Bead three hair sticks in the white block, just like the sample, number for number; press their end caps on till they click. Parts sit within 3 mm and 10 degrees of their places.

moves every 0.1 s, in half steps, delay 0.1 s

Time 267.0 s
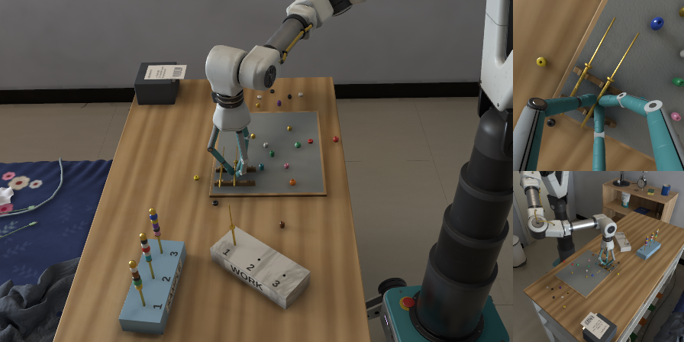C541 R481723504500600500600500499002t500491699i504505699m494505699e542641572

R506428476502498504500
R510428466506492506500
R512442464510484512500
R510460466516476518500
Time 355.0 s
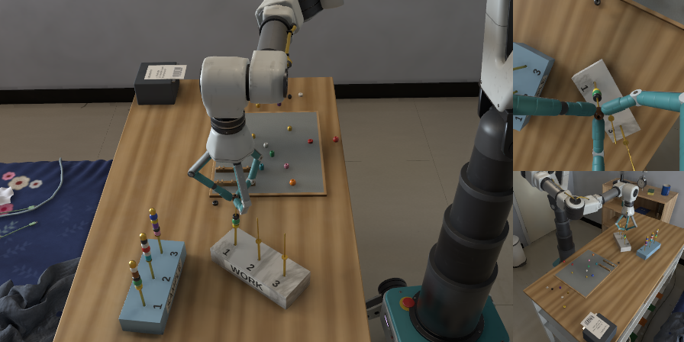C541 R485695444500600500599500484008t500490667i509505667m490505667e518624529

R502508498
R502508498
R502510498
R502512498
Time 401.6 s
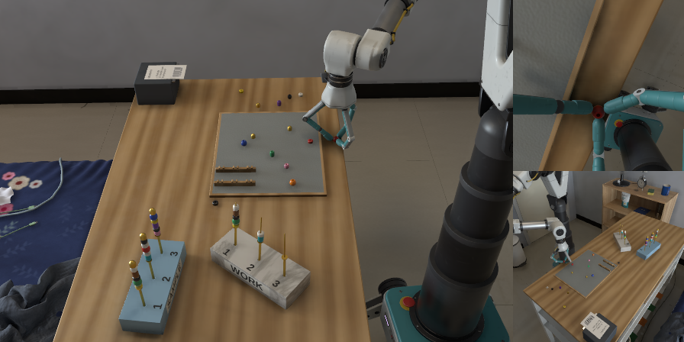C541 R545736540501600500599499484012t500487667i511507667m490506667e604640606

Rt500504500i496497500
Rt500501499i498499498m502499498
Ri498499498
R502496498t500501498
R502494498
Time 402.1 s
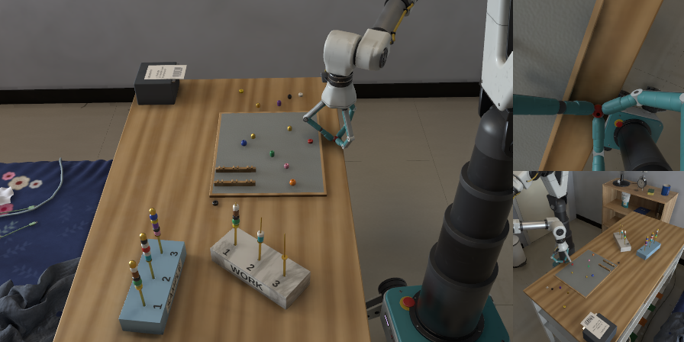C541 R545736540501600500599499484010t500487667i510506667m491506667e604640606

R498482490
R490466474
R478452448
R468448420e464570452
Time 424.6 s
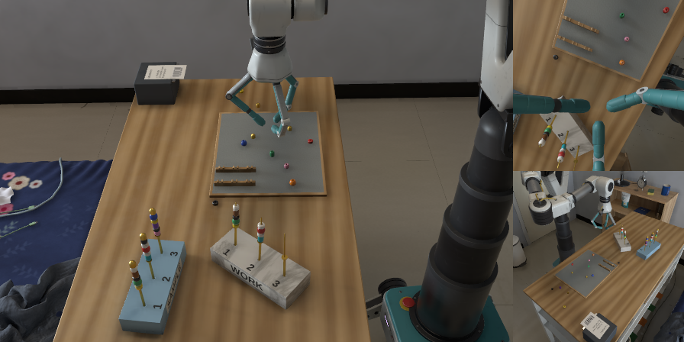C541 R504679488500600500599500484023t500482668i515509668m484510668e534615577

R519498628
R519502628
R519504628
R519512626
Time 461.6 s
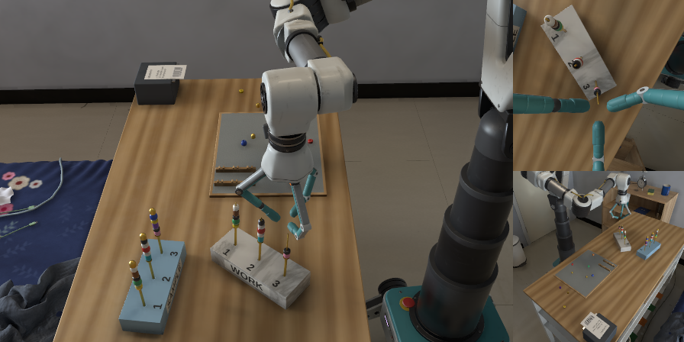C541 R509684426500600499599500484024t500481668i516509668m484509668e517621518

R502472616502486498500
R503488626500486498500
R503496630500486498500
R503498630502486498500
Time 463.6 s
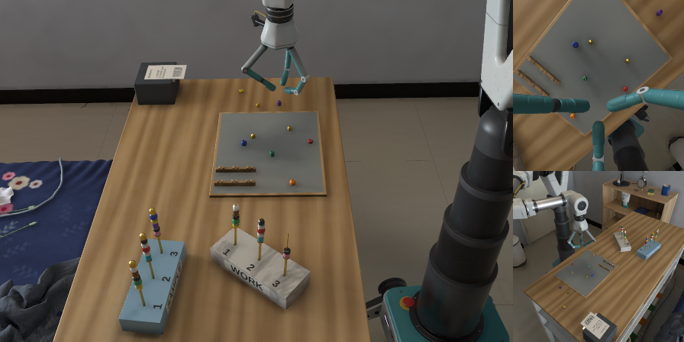C541 R509691535501600500597499525024t500481668i516509668m484509668e568609606

R502570608500488502500
R502570608500488502500
R502572608502486500500
R502572608502486500500
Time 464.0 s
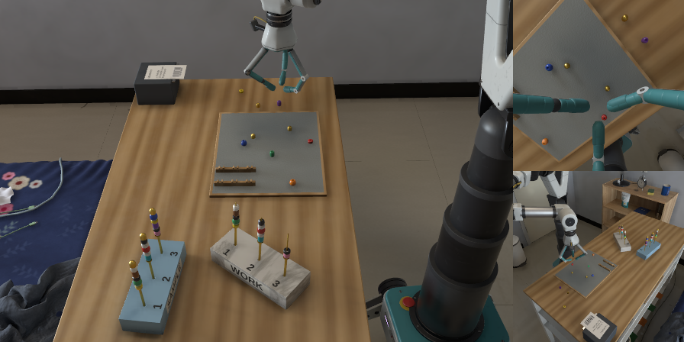C541 R509703554501600500595499532024t500481668i516509668m484509668e578607611

R500572608500486502500
R502572608500486502500
R502574598500488502500
R502576584502490502500
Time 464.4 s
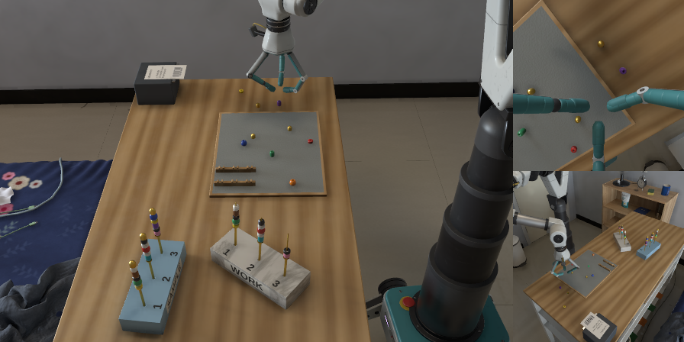C541 R509717573501600500592499540024t500481668i516509668m484509668e583606613

R502570554
R502560526
R502538506
hold
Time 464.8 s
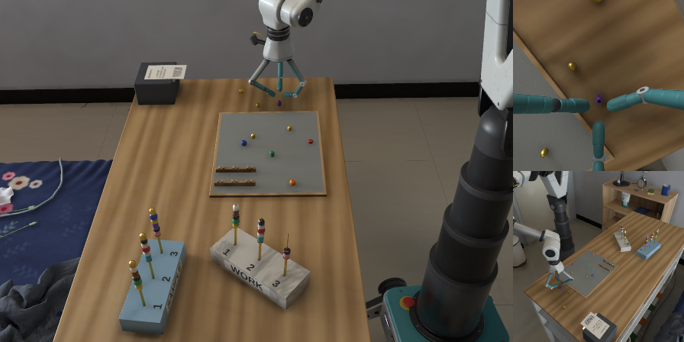C541 R509729583500600500590499543024t500481668i516509668m484509668e582609612

R502502498
R504498498500500500500
hold
hold
R500508498
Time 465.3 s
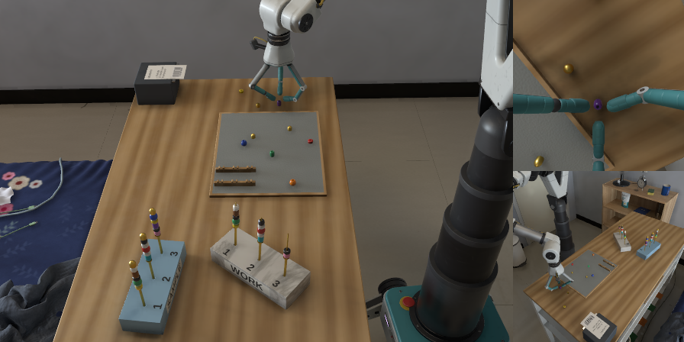C541 R509730583500600500590500543024t500481668i516509668m484509668e582609612

R500520498
R500528498
R502526498
R502514498
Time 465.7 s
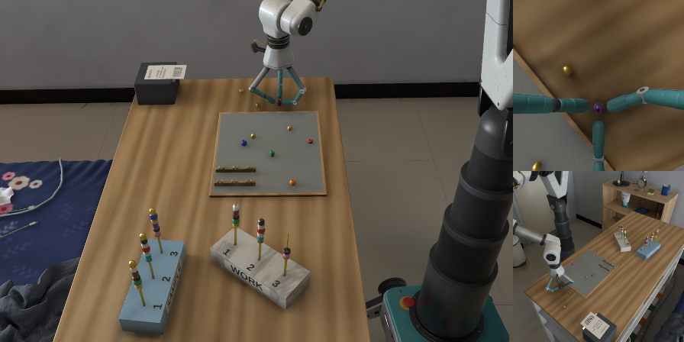C541 R509734583501600500590499543024t500481668i516509668m484509668e581611611

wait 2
R502498498
hold
Rt500503500i497498500m502499500
Rt500505500i495497500m504497500
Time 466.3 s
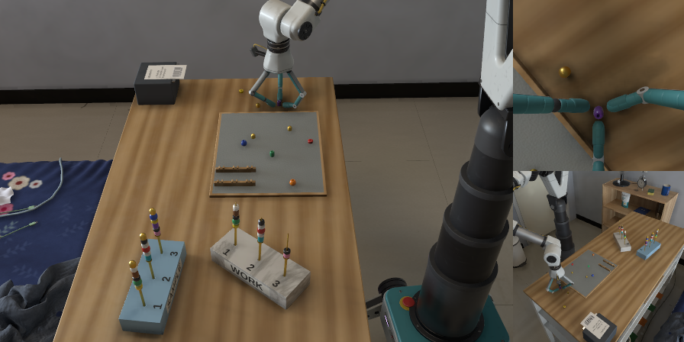C541 R509736583500600500590499543023t500482668i515509668m484509668e580612611

Rt500505500m504497500
Rt500505500i495497500m504497500
Rt500505500i495497500m505498500
Rt500505500i495497500m505498500
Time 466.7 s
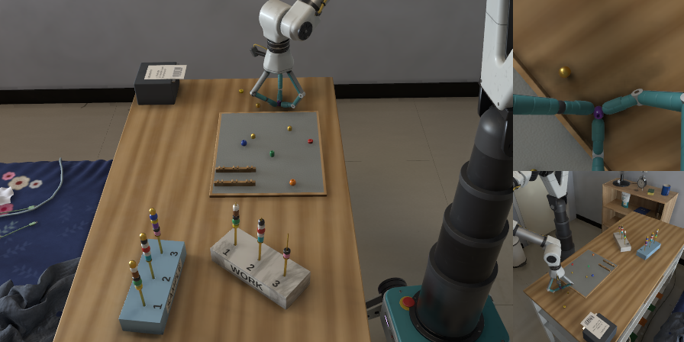C541 R509736583500600500590500543009t500489668i509505668m489506668e580612611

Rt500501499i499499499m501500499
Rt500502498i497498497m503498498
Rm503498497
R502494498i497499498m503498498
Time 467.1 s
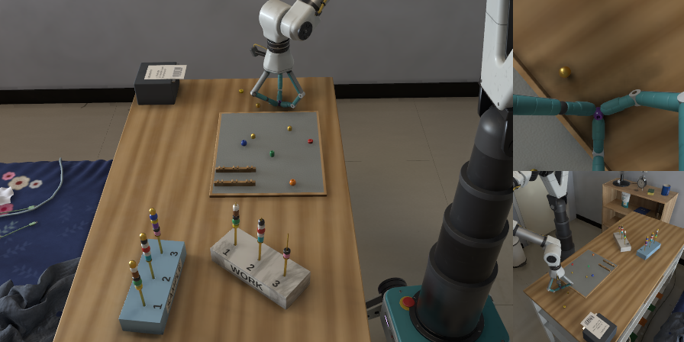C541 R509736583500600500590500543008t500490667i509504667m490506667e580612611

R502488496
R502474482
R502462462
R502458438500504500500
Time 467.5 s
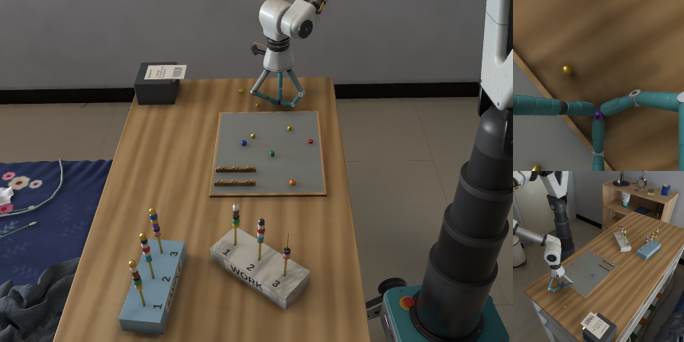C541 R509732581500600500590500543008t500490667i508505667m490505667e581611611

R502462422500508500500
R504466402500512500500e476508490
R504466386500514500500e468514486
R504466376500514500500e458520480
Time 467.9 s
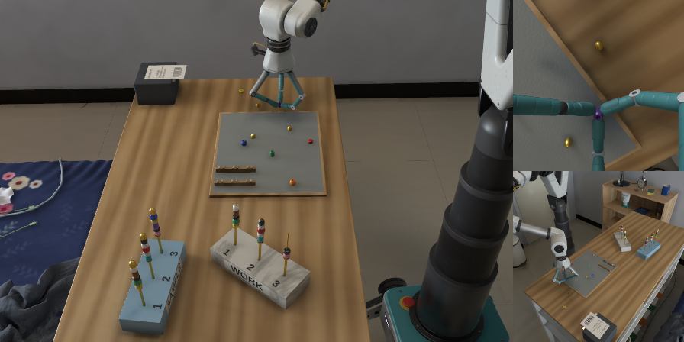C541 R509726565500600500593500538008t500490667i508505667m490505667e578612610

R503466370500514498500
R503464370500514500500
R503464370500514500500
R503464372500514500500
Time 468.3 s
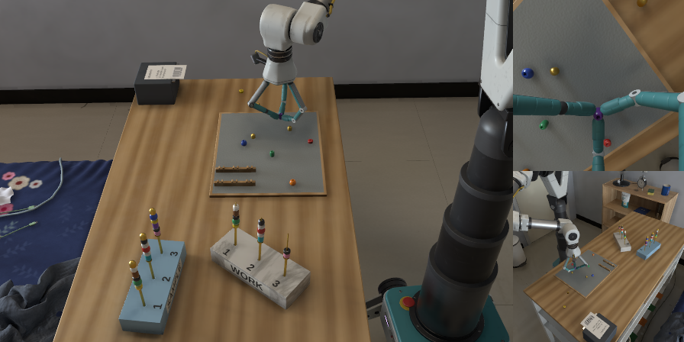C541 R509721543500600500595500530008t500490667i508505667m490505667e569617605

R501466372500514500500
R503466372500514498500
R503466370500514500500
R503464370500514500500
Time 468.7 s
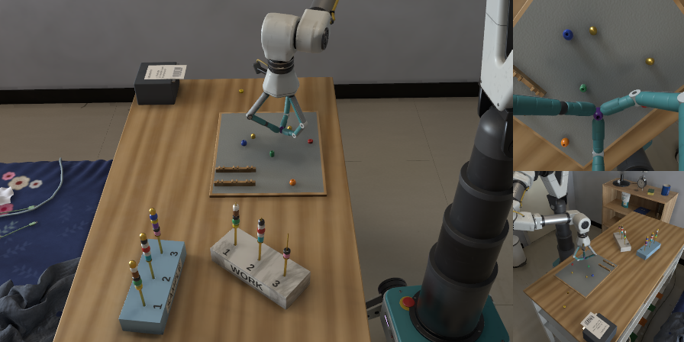C541 R509715521501600500598499522008t500490667i508505667m490505667e557624596

R503464370500514500500e430526432
R503464372500514500500
R503466372500514500500
R503466372500514500500
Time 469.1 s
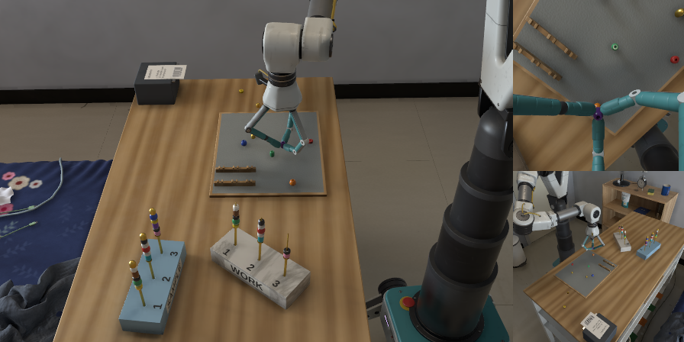C541 R510709499500600501599500513008t500490667i508505667m490505667e544630582

R503464370498514500500
R503464370500514500500
R503466372500514500500
R503466372500514500500
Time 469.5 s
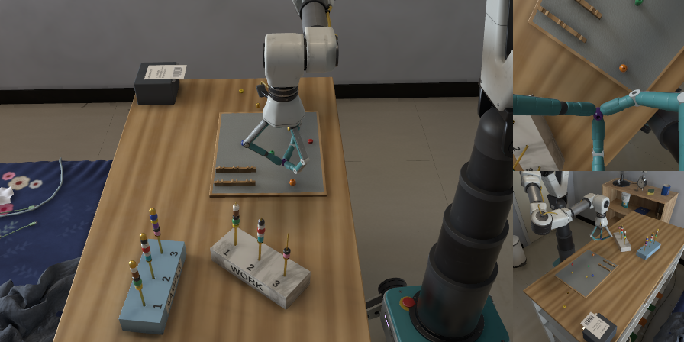C541 R510704477501600500600499505008t500490667i508505667m490505667e533633564

R503464372500514500500
R503464370500514500500
R503464372500514502500
R503466370498514502500
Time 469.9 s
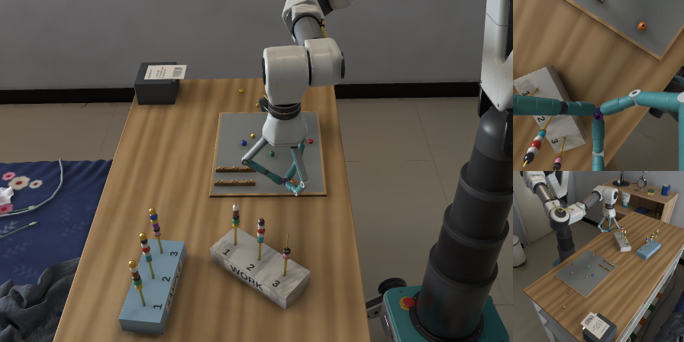C541 R510698455501600501600499496008t500490667i508505667m490505667e525634544

R505466374498514502500
R504468380498514500500
R504470390500514500500
R504476410500510500500i497500499m502498498
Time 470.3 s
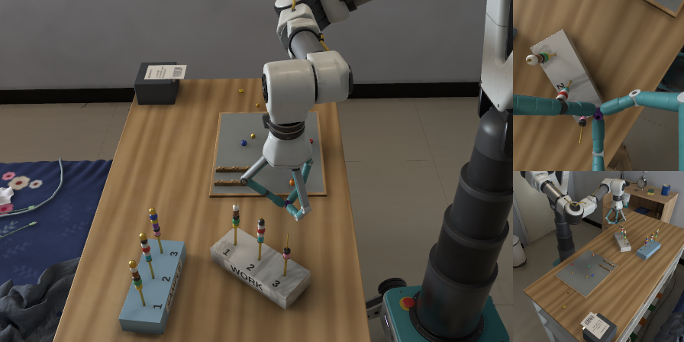C541 R510693434501600500599499488008t500490667i508505667m490505667e521633523

R504484428500508502500
R504496450
R502506464
R502506478
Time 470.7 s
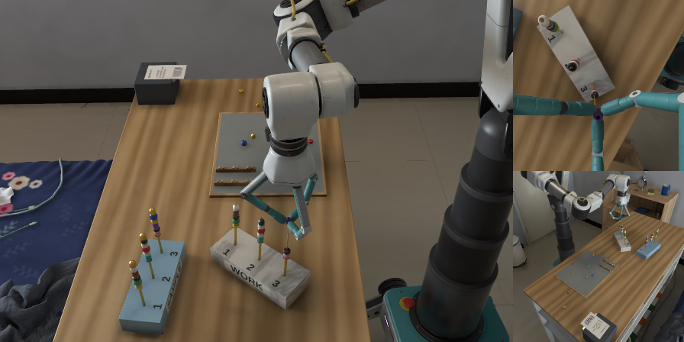C541 R510691423500600501599500484008t500490667i508505667m490505667e521632513

hold
hold
hold
R502500500
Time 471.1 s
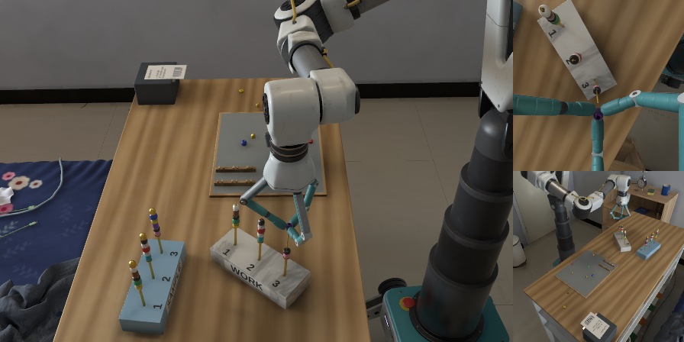C541 R510692422500600500599500484008t500490667i508505667m490505667e521632512

R500504502
R500506504
R498508506
R500510504
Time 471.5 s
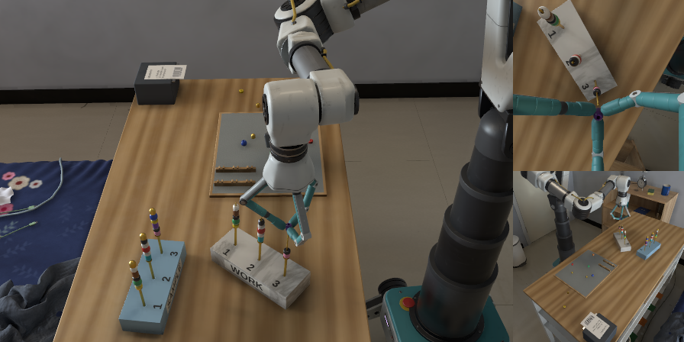C541 R510693423500600500599500484008t500490667i508505667m490505667e521633513

R500510502
R502510498
R502508498
R502508498
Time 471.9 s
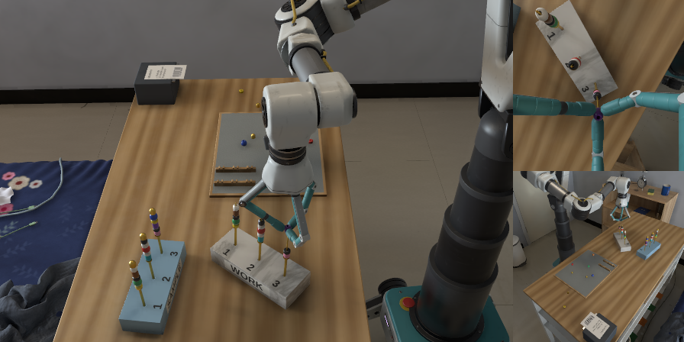C541 R510695423500600500599500484008t500490667i508505667m490505667e522633513

R502506498
R502508498i498498499m503499499
R502510498
R504512498
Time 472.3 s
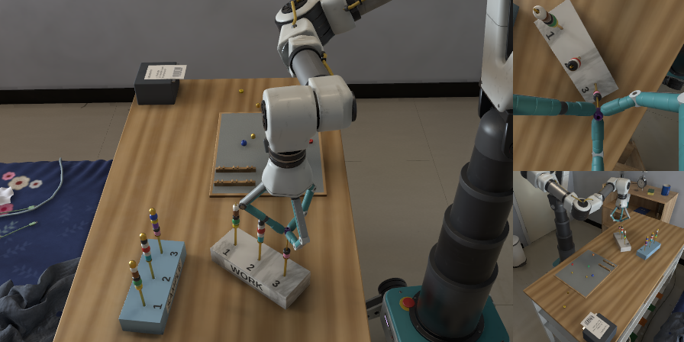C541 R510697423500600500599500484008t500490667i508505667m490505667e522634513

R504514498
R502514498
R502514498
R502512498
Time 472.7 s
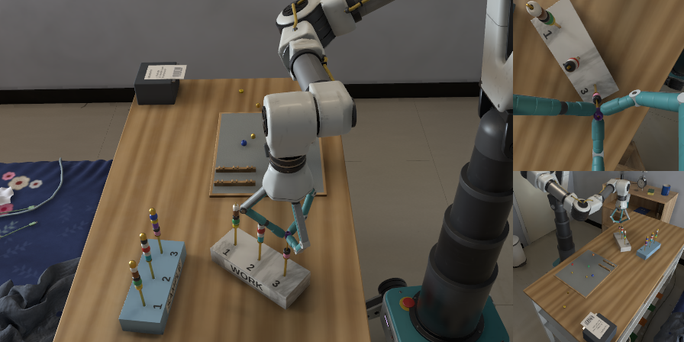C541 R510699423500600500599500484008t500490667i508505667m490505667e523635513

R502512498
R502512500
R502512500
R502512500
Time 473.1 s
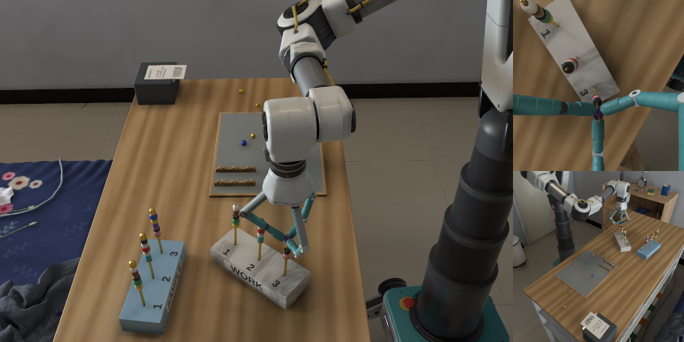C541 R510702423500600500599500484008t500490667i508505667m490505667e523636514

R502512498
R502514498
R502514498
R502514498
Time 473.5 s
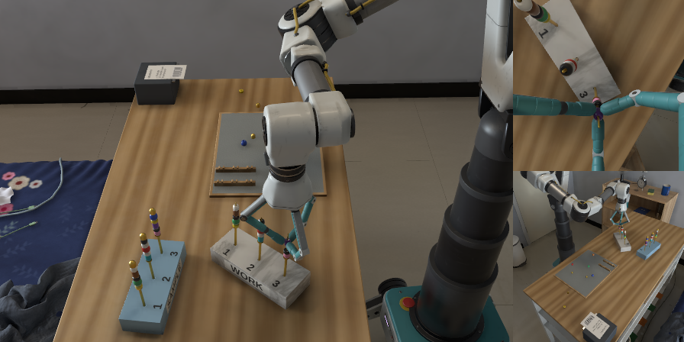C541 R510704423500600500599500484008t500490667i508505667m490505667e524637514

R504512498
R504510498
R504506498
hold
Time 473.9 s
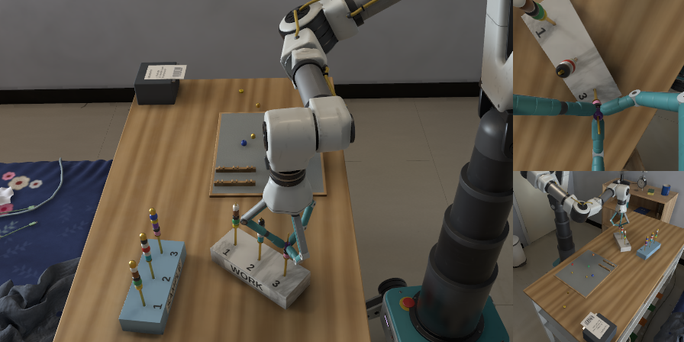C541 R510706423500600500599500484008t500490667i508505667m490505667e524638514

R502500498
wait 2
Rt500501499i498500499m502499499
Rt500501500i499500500m501500500
Rt500499500i501500500m499500500
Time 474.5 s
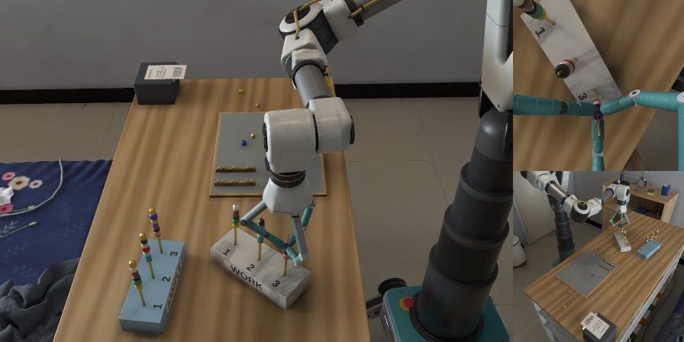C541 R510707423500600500599500484008t500490667i508505667m490505667e524638514

Rt500498500i502501500m499501500
Rt500497500i502501500m498501500
Rt500497500i502502500m498502500
Rt500494500i506504500m495503500
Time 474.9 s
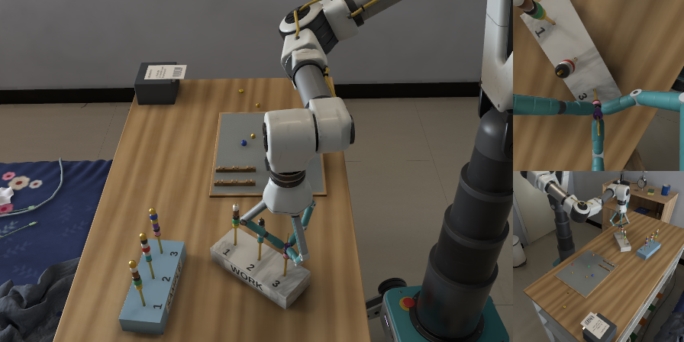C541 R510707423500600500599500484012t500487667i510506668m488506667e524638514

Rm497502500
hold
hold
R502490500
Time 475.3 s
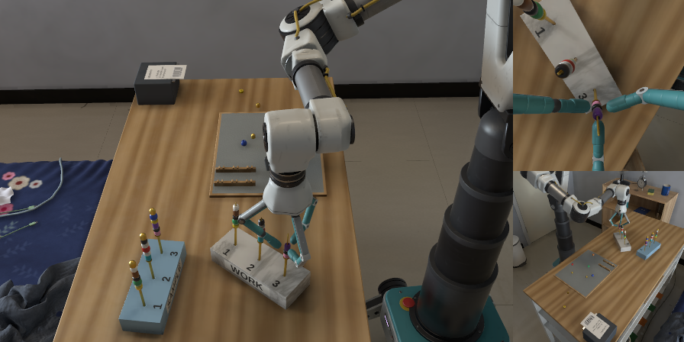C541 R510707423500600500599500484023t500482667i516509668m485509667e524638514

R502466498
R502434498
R502400498
R502378498e468424500
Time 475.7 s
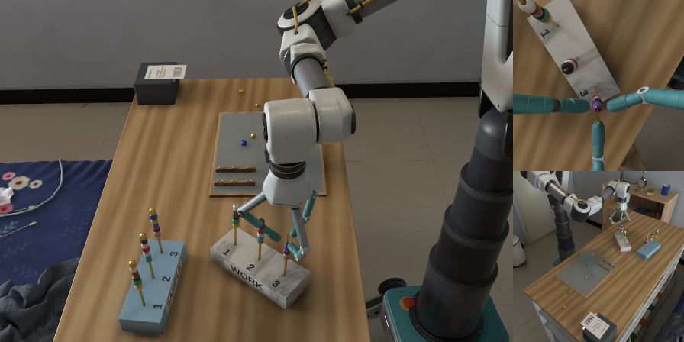C541 R510698423500600500599500484023t500482667i516509668m485509667e522635514

R502366498e460394500
R500366502e458372506
R500376514e464368518
R496394534e474388538
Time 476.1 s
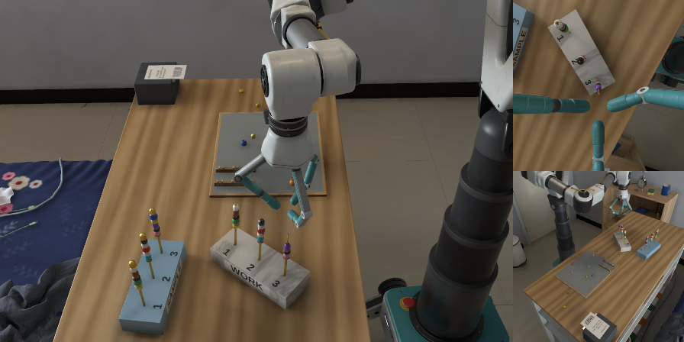C541 R509675424499600500599501484023t500482667i516509668m485509667e516615515

R492430566
R488466596
R482498618
R481512628
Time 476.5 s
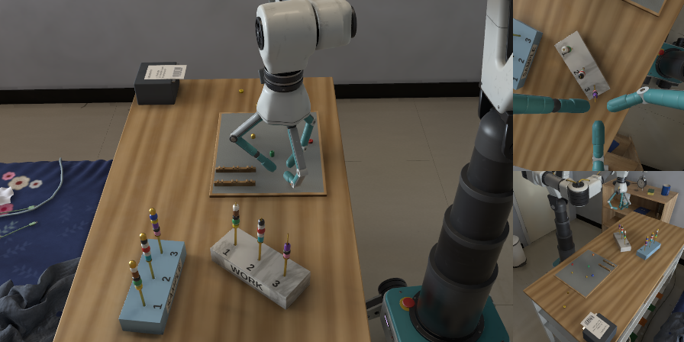C541 R507667438500600500599500484023t500482667i516509668m485509667e514607529

R481520630
R483520630
R483522630
R481520630
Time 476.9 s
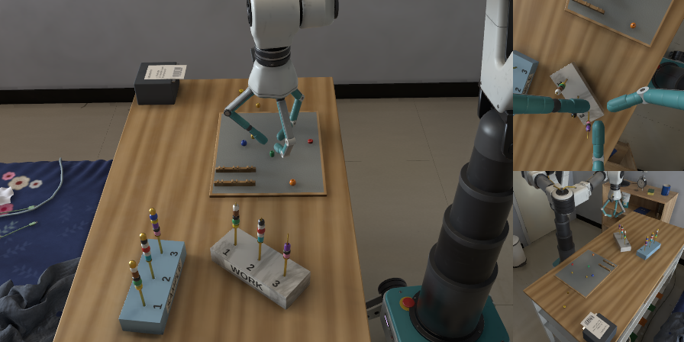C541 R503671461500600500599500484023t500482667i516509668m485509667e519609551

R481520630
R481520628e556498612
R483520628e562492610
R481520630
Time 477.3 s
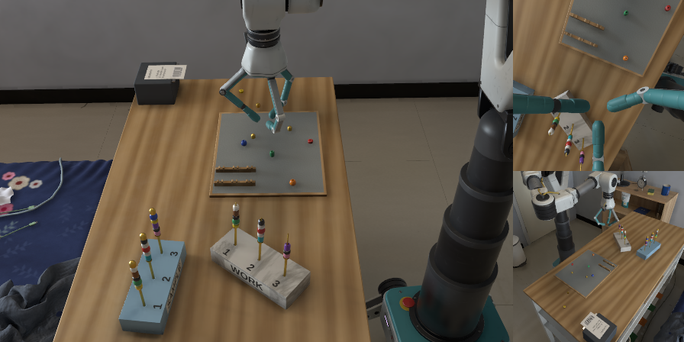C541 R500674484500600500599500484023t500482667i516509668m485509667e529610571

R483520630
R481520630
R481520630
R481520630
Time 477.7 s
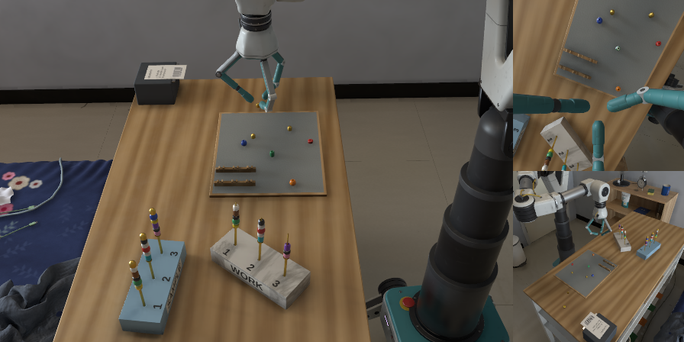C541 R496678507500600500599500484023t500482667i516509668m485509667e541609587

R481520630
R481518630
R481518630
R483520630
